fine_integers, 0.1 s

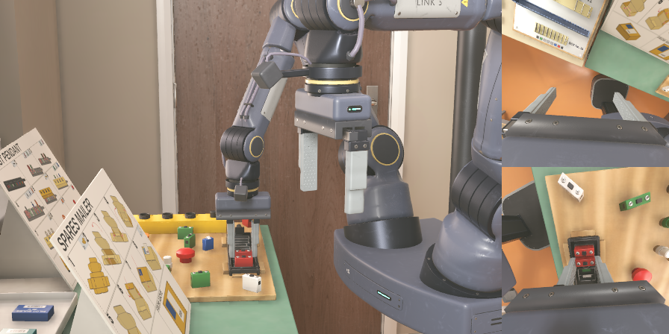R 348 -215 51, 0 0 -100, 95 -30 0, 35. L 449 369 317, 0 0 -100, 0 -100 0, 110. Base. Camera 841 1131 523, -35 -92 -20, -93 36 0
34819,-21476,5120,-25291,-18620,16,3468,44942,36903,31733,31406,1,-30,11000,0,0,0

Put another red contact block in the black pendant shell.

34805,-21449,4769,-25289,-18628,6,0,44928,36893,31744,31402,1,-47,11000,-18,-13,2
